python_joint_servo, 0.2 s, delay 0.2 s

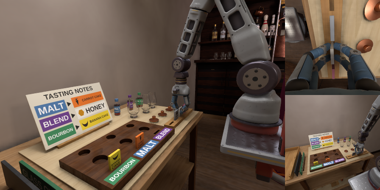R joints 14 18 142 0 20 -12, 623 -81 57, 0 0 -100, 100 -4 0, 4, tips 18 -11 147, 18 10 147, -18 10 147, -18 -10 147. Torso joints 378. Base. Camera 361 754 336, 51 -84 -21, -86 -51 -3
arm.servo_j([0.240, 0.318, 2.471, -0.002, 0.350, -0.203])
arm.gripper.move(0.004)
arm.move_thumb(0.018, -0.011, 0.147)
arm.move_index(0.018, 0.010, 0.147)
arm.move_middle(-0.018, 0.010, 0.147)
arm.move_ring(-0.018, -0.010, 0.147)
torso.move(0.378)
base.move(0.000, 0.000, 0.000)

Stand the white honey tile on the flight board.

arm.servo_j([0.240, 0.305, 2.469, -0.002, 0.365, -0.203])
arm.gripper.move(0.000)
arm.move_thumb(0.018, 0.008, 0.137)
arm.move_index(0.018, -0.016, 0.132)
arm.move_middle(-0.018, -0.016, 0.132)
arm.move_ring(-0.018, 0.016, 0.132)
